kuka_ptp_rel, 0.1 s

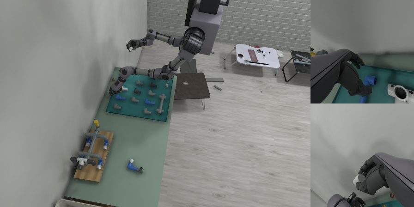R joints 8 -1 90 93 -53 -1, 534 -19 290, -1 100 6, 99 0 14, 20, tips 15 28 124, 22 63 126, 5 63 125, -12 43 56, -28 40 50. L joints 18 -5 62 -39 -60 65, 562 297 80, 0 0 -100, -64 -77 0, 62, tips 15 -8 124, 24 -85 126, 5 -85 125, -11 -40 66, -27 -38 59. Torso joints 586. Base. Camera 0 1232 1428, 14 -56 -82, -96 -28 3

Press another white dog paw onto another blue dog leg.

R: PTP_REL {A1 0.05, A2 0.21, A3 0.01, A4 0.11, A5 -0.01, A6 0.06}
R: GRIP(5.4)
L: PTP_REL {A1 0.07, A2 -0.16, A3 -0.15, A4 -0.13, A5 0.03, A6 0.13}
SET_base({forward -0.4, left 0.9, turn_left 0.09})
